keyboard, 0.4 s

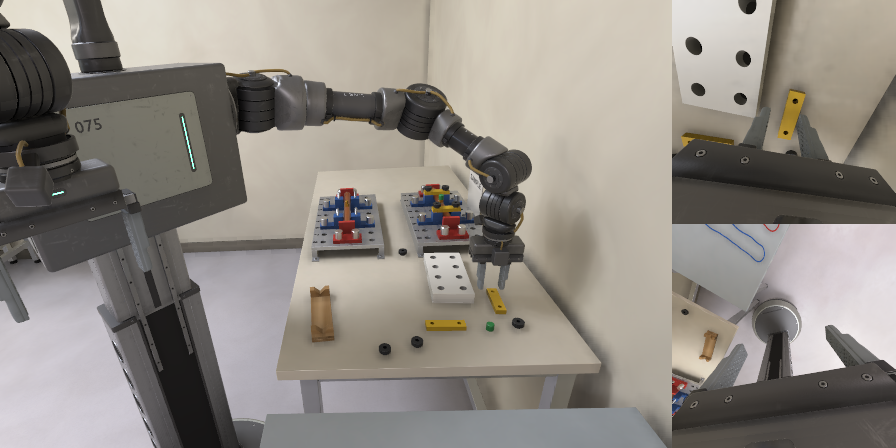R -283 221 351, 0 100 0, -71 0 -70, 110. L 343 562 790, 0 100 0, 100 1 -9, 38. Camera 611, -3 43 90, 100 6 0

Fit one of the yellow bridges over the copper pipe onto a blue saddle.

L> d8 f11 s11
